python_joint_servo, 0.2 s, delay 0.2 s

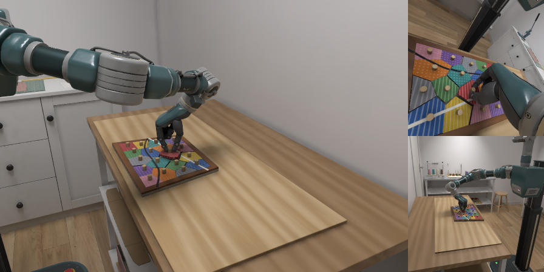R joints 77 44 -92 79 116 -96 -119, 477 -192 50, -1 0 -100, -88 47 2, 2, tips 15 33 124, 16 56 126, 6 44 69, -10 41 62, -21 40 56. Torso joints 676. Base. Camera 169 -1063 460, 41 83 -38, 90 -44 -1
arm.servo_j([1.340, 0.776, -1.600, 1.372, 2.023, -1.671, -2.073])
arm.gripper.move(0.002)
arm.move_thumb(0.015, 0.033, 0.124)
arm.move_index(0.016, 0.056, 0.126)
arm.move_middle(0.006, 0.044, 0.069)
arm.move_ring(-0.010, 0.041, 0.062)
arm.move_little(-0.021, 0.040, 0.056)
torso.move(0.676)
base.move(0.000, 0.000, 0.000)

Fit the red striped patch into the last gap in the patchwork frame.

arm.servo_j([1.326, 0.772, -1.598, 1.354, 2.022, -1.663, -2.083])
arm.gripper.move(0.000)
arm.move_thumb(0.016, 0.037, 0.123)
arm.move_index(0.017, 0.052, 0.125)
arm.move_middle(0.006, 0.044, 0.070)
